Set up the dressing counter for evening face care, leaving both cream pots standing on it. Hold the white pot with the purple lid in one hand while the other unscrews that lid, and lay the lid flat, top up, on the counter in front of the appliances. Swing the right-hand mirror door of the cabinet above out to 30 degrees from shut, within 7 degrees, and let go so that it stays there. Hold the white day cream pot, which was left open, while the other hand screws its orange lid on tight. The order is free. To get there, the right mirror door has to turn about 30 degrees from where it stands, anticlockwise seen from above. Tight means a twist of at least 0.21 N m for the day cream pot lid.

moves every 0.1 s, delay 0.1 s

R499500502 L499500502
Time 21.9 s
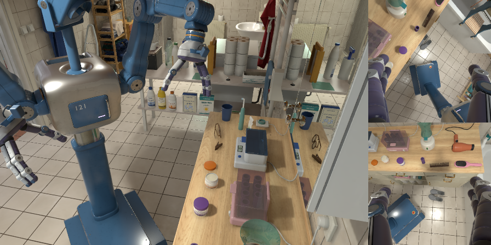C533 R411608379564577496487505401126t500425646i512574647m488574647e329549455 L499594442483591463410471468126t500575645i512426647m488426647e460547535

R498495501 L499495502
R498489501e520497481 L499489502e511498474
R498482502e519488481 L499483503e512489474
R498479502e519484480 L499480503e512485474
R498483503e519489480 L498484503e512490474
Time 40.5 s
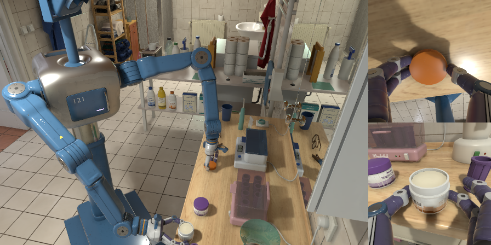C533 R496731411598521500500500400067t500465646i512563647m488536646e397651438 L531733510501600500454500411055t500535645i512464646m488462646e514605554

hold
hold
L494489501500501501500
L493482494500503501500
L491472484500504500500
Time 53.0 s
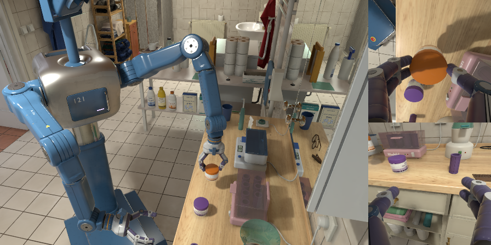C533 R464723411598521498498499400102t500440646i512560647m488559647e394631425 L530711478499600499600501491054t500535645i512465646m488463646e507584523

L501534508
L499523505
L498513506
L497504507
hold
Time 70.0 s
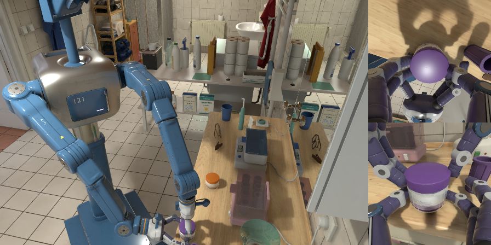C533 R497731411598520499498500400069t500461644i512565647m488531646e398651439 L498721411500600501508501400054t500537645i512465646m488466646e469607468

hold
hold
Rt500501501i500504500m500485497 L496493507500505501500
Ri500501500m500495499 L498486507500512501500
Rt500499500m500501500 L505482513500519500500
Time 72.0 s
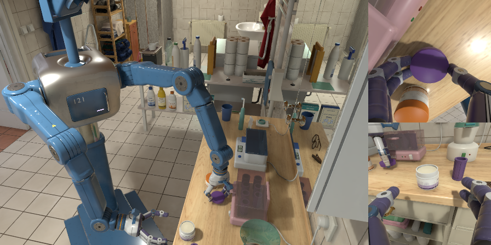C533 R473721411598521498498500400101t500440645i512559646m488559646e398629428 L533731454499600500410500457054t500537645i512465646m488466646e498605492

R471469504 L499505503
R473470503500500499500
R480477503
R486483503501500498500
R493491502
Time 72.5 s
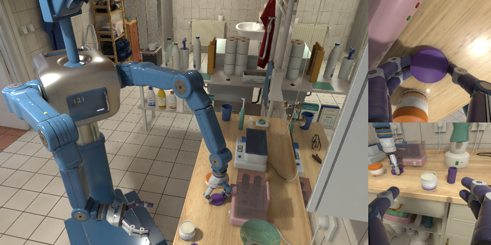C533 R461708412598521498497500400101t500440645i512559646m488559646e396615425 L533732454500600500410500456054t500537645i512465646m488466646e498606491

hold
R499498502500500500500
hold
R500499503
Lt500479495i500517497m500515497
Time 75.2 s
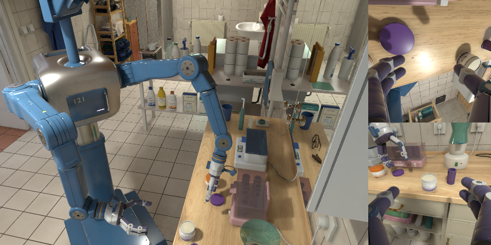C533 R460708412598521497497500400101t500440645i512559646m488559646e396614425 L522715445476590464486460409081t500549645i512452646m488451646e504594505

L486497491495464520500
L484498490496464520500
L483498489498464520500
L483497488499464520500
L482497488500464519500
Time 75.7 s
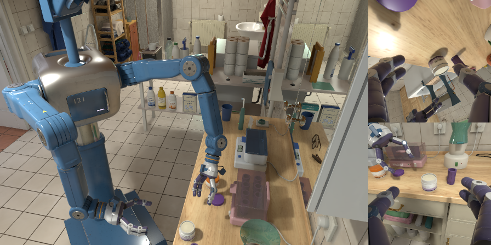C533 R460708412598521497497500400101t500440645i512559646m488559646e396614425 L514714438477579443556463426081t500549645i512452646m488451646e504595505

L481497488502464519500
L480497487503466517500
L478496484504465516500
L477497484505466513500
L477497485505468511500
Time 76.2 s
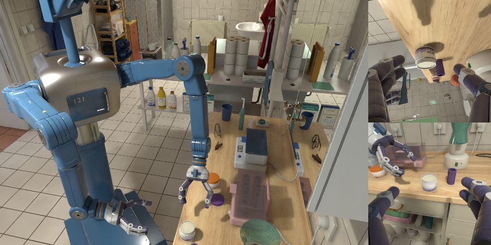C533 R460708412598521497497500400101t500440645i512559646m488559646e396614425 L505713430491577437596490475081t500549645i512452646m488451646e495590493

L478497487505472507500
L481497488504477504500
L485498492503483502500
L489499497502488501500
L494499500
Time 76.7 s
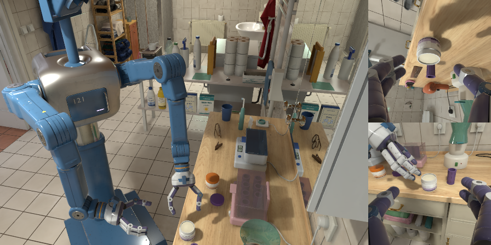C533 R460708412598521497497500400101t500440645i512559646m488559646e396614425 L497713423510582443599500517081t500549645i512452646m488451646e477586479

L497499502500498500500
hold
hold
L500507497
L501514492
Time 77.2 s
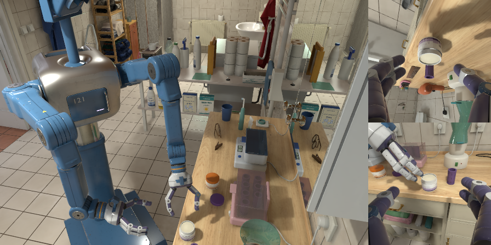C533 R460708412598521497497500400101t500440645i512559646m488559646e396614425 L496713423512582444598499520081t500549645i512452646m488451646e476586478

L502521488500500501500
L502524487
L501524487499500501500
L499521489
L498517491
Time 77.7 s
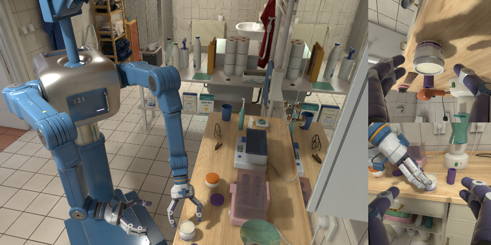C533 R460708412598521497497500400101t500440645i512559646m488559646e396614425 L498724416511582444598501520081t500549645i512452646m488451646e476599473

L498512493
L498506497
hold
hold
hold
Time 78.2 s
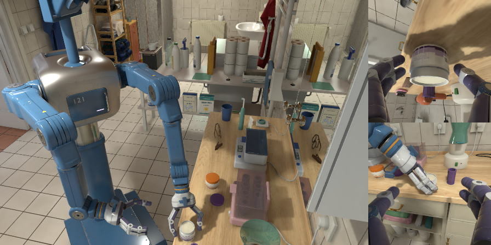C533 R460708412598521497497500400101t500440645i512559646m488559646e396614425 L499729412511582444598501520081t500549645i512452646m488451646e476603472

Lt500489500i500512500m500512500
Li500513500
Lt500491500i500512500m500512500
Lt500490500i500510500m500511500
Lt500496500i500499500m500505500
Lt500500499i500501500m500501500
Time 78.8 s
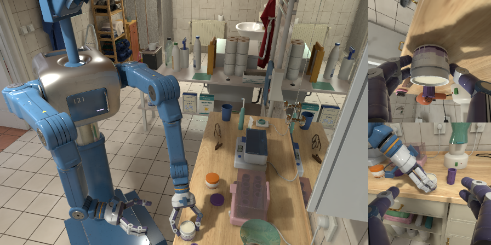C533 R460708412598521497497500400101t500440645i512559646m488559646e396614425 L499729412511582444598501520056t500538646i512464647m488466647e476603472

Lt500490498i500508499m500507499
Lt500480495i500517497m500515497
Lt500472493i500522495m500521495
hold
Lt500473493i500522495m500521495
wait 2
L497491503
L499484506
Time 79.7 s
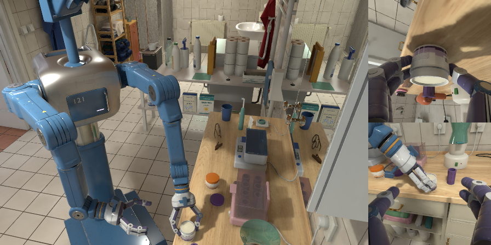C533 R460708412598521497497500400101t500440645i512559646m488559646e396614425 L499729412511582444598501520053t500536645i512466646m488467647e476602472

L505483517
L511486530
L518491541
L522496547
L522499548
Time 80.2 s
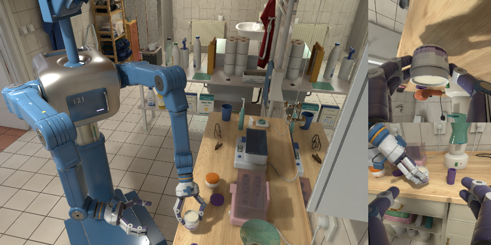C533 R460708412598521497497500400101t500440645i512559646m488559646e396614425 L505722425511582444598501520053t500536645i512466646m488467647e488595483

L519501544
L513507532
L507513520
L502514510
L498511504
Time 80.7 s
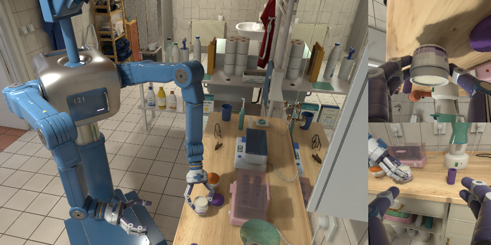C533 R460708412598521497497500400101t500440645i512559646m488559646e396614425 L514727441511582443598501520053t500536645i512466646m488467647e499600494

L497505502
hold
hold
hold
L498499502t500479495i500517496m500516496
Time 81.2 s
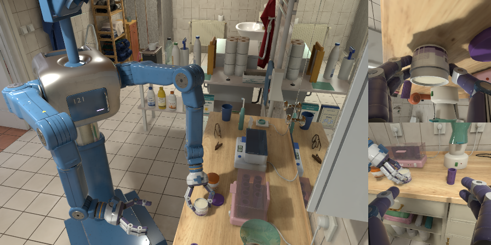C533 R460708412598521497497500400101t500440645i512559646m488559646e396614425 L514729441511582444598501520053t500536645i512466646m488467647e499601494

Lt500493499i500506499m500506499
Lt500501500i500499500m500499500
Lt500503500i500497500m500497500
Lt500504500i500495500m500495500
Lt500511500i500489500m500487500
Lt500509500m500490500
Lt500505500i500494500
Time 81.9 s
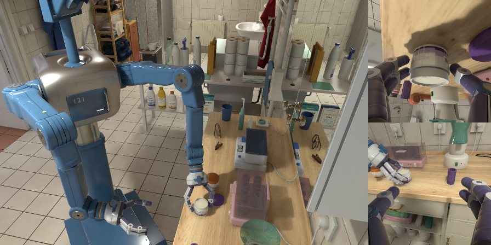C533 R460708412598521497497500400101t500440645i512559646m488559646e396614425 L514729441511582444598501520074t500547645i512455647m488456647e499601493

hold
hold
L498497503
L498490506
L498480511
L499467517499501499500
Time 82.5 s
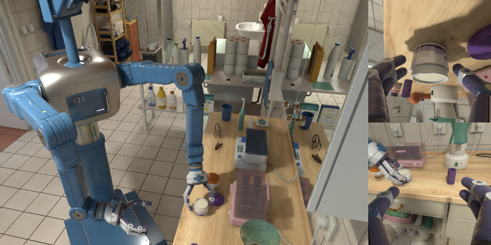C533 R460708411598521497497500400101t500440645i512559646m488559646e396614425 L514726442511582444598501520077t500547645i512454647m488454647e500598496

L499457521497503498500
L502454518493508495500
L507455513487513491500
L513457507482517485500
L518458503479519479500
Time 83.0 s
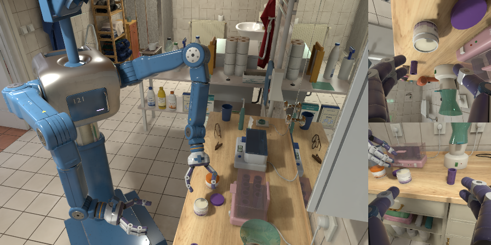C533 R460708412598521497497500400101t500440645i512559646m488559646e396614425 L517704447510570429599490504077t500547645i512454647m488454647e510589527

L521457502479521472500
L523455502479523466500
L523455502481523461500
L522457502483521458500
L520460503487519457500
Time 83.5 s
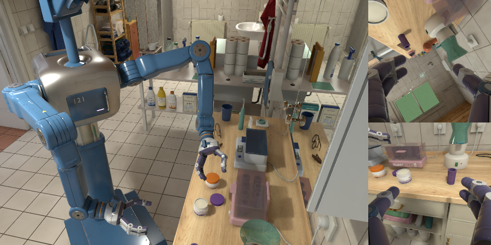C533 R460708412598521497497500400101t500440645i512559646m488559646e396614425 L527682445507534406571433481077t500547645i512454647m488454647e513597553

L519461503489519456500
L518462503492518456500
L517462504493518455500
L516464504495518455500
L515465504496518454500
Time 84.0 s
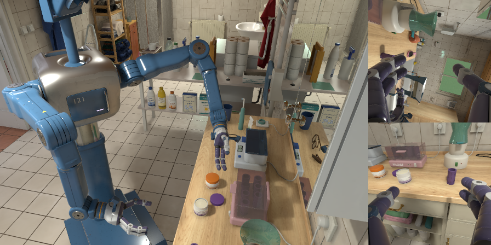C533 R460708412598521497497500400101t500440645i512559646m488559646e396614425 L536663442494518402493402483077t500547645i512454647m488454647e512597558

L514466504498517455500
L514466503500517455500
L514466503502517455500
L512468503503517456500
L511469503505518456500
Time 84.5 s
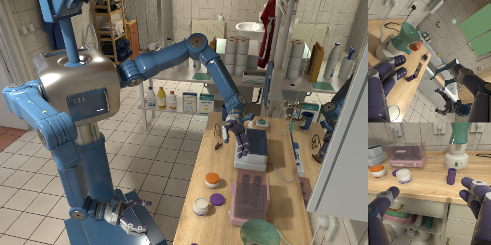C533 R460708412598521497497500400101t500440645i512559646m488559646e396614425 L544647440481528406420440499077t500547645i512454647m488454647e510588554

L511470502507518457500
L512469502508519456500
L511469502510519457500
L511469501512519457500
L510471501513519459500
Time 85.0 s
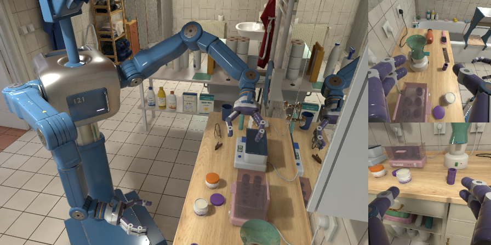C533 R460708412598521497497500400101t500440645i512559646m488559646e396614425 L550633438483556419405512529077t500547645i512454647m488454647e504573546

L510471500515520459500
L510472500518520460500
L510472499520520461500
L509472499521520462500
L510471499522520463500
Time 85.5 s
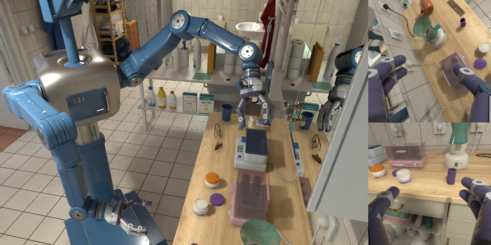C533 R460708412598521497497500400101t500440645i512559646m488559646e396614425 L557619437508583444451552570077t500547645i512454647m488454647e492560531

L510470499524520464500
L510470498526520464500
L509471498527518466500
L509473499526516470500
L508477500523513475500
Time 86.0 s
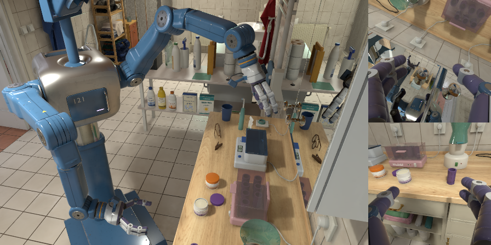C533 R460708412598521497497500400101t500440645i512559646m488559646e396614425 L564604434546585473509526596077t500547645i512454647m488454647e480554516

L507482501520510480500
L505486502515507485500
L502491502508504492500
L499496503503501497500
hold
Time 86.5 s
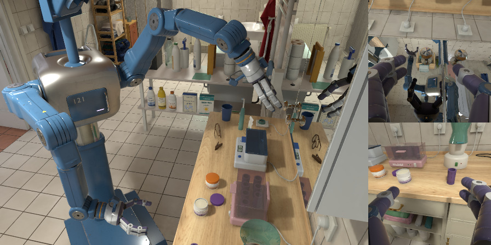C533 R460708412598521497497500400101t500440645i512559646m488559646e396614425 L567598433562577485524500597077t500547645i512454647m488454647e476554510

hold
hold
hold
L503507502
L508514499
L514521496499499500500
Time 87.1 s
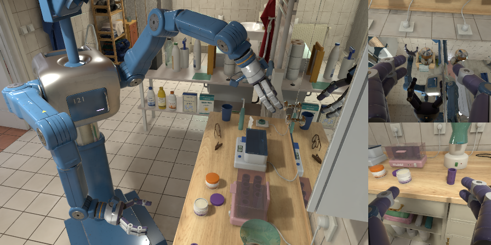C533 R460708412598521497497500400101t500440645i512559646m488559646e396614425 L568600433562577486523500597077t500547645i512454647m488454647e478555508

L516524495
L515525497
L512523500
L509519502
L506516504501500500500
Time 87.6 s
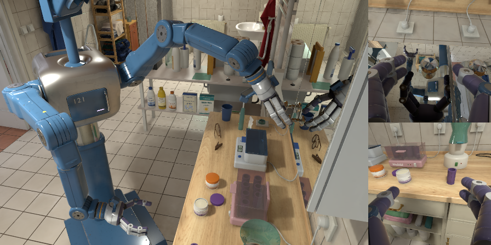C533 R460708412598521497497500400101t500440645i512559646m488559646e396614425 L577612429562577485523501597077t500547645i512454647m488454647e483563503

L502510505501500500500
hold
hold
L494505507
hold
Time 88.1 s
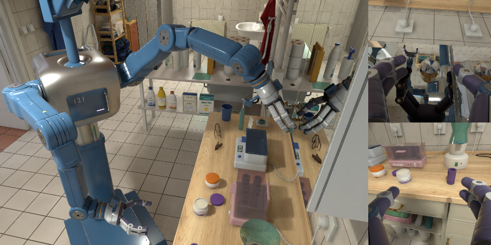C533 R460708412598521497497500400101t500440645i512559646m488559646e396614425 L579613428562577485523500597077t500547645i512454647m488454647e484565502

L495506507
Lt500494500i500506500m500506500
Lt500487500i500512500m500512500
Lt500488500i500512500m500512500
Lt500488500i500512500m500512500
Lt500488500i500512500m500512500
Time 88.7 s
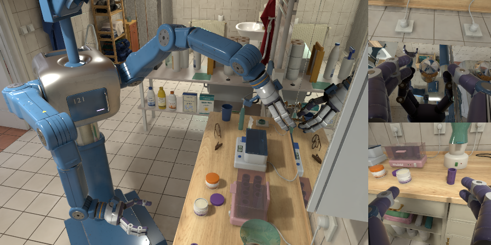C533 R460708412598521497497500400101t500440645i512559646m488559646e396614425 L579613428562577485523501597054t500536645i512465647m488465647e485565502

Lt500488500i500512500m500512500
Lt500488500i500512500m500512500
Lt500498500i500502500m500502500
Lt500491497i500505498m500506498
Lt500482492i500512495m500512495
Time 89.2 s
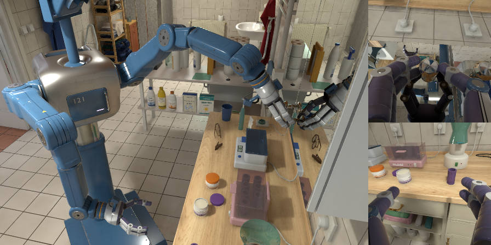C533 R460708412598521497497500400101t500440645i512559646m488559646e396614425 L579613428562577485523501597030t500524646i512477647m488477647e485565502

Lt500476489i500518493m500517493
hold
Lt500476490i500519494m500517495
hold
hold
L491504505501499500500
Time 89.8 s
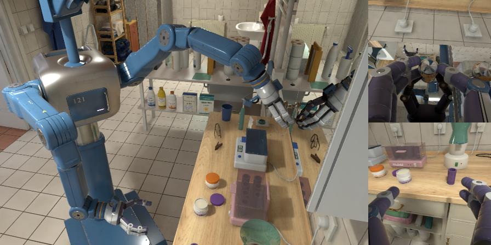C533 R460708412598521497497500400101t500440645i512559646m488559646e396614425 L579613429562577485523501597025t500521644i512478646m488481646e485565502

L486503506501497500500
L480502506501495500500
L474500505501492500500
L467498503500489500500
L460498502500487500500
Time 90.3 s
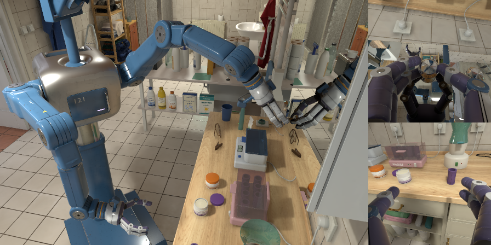C533 R461708412598521497497500400101t500440645i512559646m488559646e396614425 L571613429564577492511501599025t500522645i512479646m488481646e479561502

L456499499501486500500
L453499496501485500500
L455499494500485500500
L459499492500486500500
R499499501 L463500492501488500500
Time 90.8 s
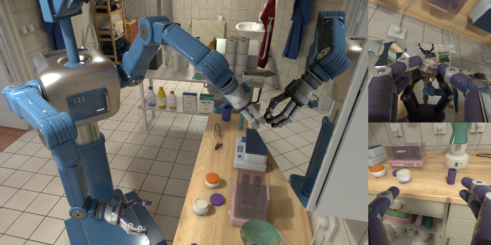C533 R460708412598521497497500400101t500440645i512559646m488559646e396614425 L550613427564577509485501599025t500522645i512479646m488482646e467558495

L468501492501490500500
L474502494501492500500
L480502496501495500500
L488502499501497501500
hold
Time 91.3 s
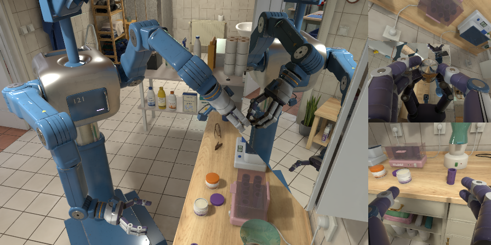C533 R460708412598521497497500400101t500440645i512559646m488559646e396614425 L540613424562577518471501596025t500522645i512479646m488482646e461560489

hold
L498503504501500500500
L497503504
hold
hold
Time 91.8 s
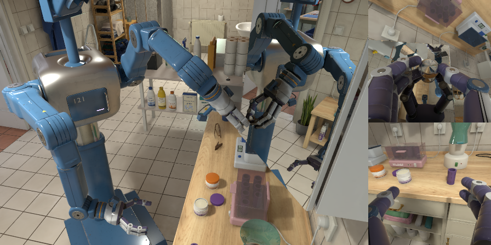C533 R460708412598521497497500400101t500440645i512559646m488559646e396614425 L540613424561577519470501595025t500522645i512479646m488482646e461560488

hold
Lt500477490m500513494
Lt500489496i500509497m500506497
Lt500501500i500500501m500500501
Lt500502500i500498500m500498500
Lt500504500i500496500m500496500
Lt500511500i500488499m500485499
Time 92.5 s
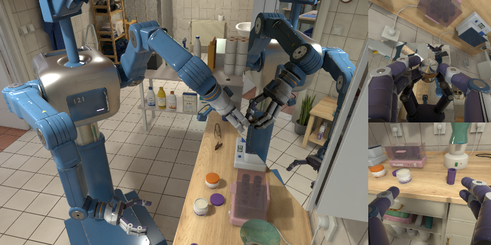C533 R460708412598521497497500400101t500440645i512559646m488559646e396614425 L540613424561577519470501595029t500525645i512477646m488480646e461560488

Lt500515500i500488500m500483500
Lt500509500i500492500m500489500
Lt500503500
hold
L497502505
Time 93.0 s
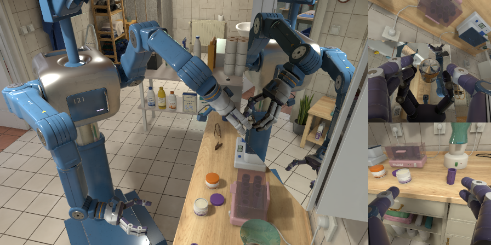C533 R460708412598521497497500400101t500440645i512559646m488559646e396614425 L540613424561577518471501596054t500537645i512466646m488465646e461560488

L494498504501501500500
L489492502
L481486500
L474483498
L469483497
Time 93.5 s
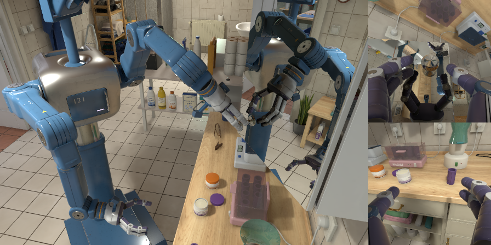C533 R460708412598521497497500400101t500440645i512559646m488559646e396614425 L534607422562576518471501596054t500537645i512466646m488465646e457559488

L464485496
L467489496
L475493499
L485499502
L493502505
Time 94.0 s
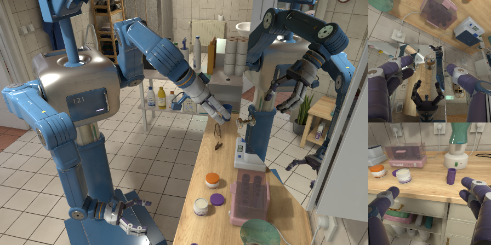C533 R460708411598521497497500400101t500440645i512559646m488559646e396614425 L521600418562576518471501596054t500537645i512466646m488465646e449558487

L497504506501501501500
hold
hold
hold
hold
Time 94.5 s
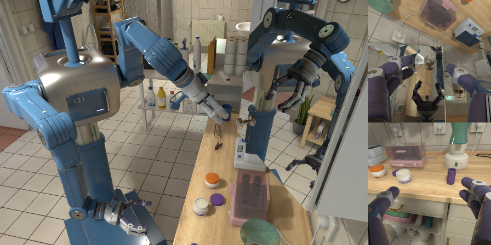C533 R460708412598521497497500400101t500440645i512559646m488559646e396614425 L521600418562577517472501596054t500537645i512466646m488465646e449558487

hold
hold
hold
hold
hold
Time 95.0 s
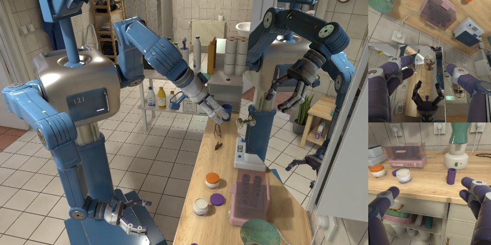C533 R460708412598521497497500400101t500440645i512559646m488559646e396614425 L521600418562577517472501596054t500537645i512466646m488465646e449558487

hold
hold
hold
hold
hold
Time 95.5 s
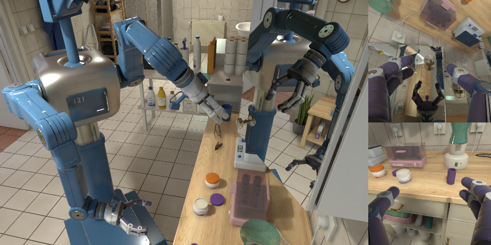C533 R460708412598521497497500400101t500440645i512559646m488559646e396614425 L521600418562577517472501596054t500537645i512466646m488465646e449558487

done
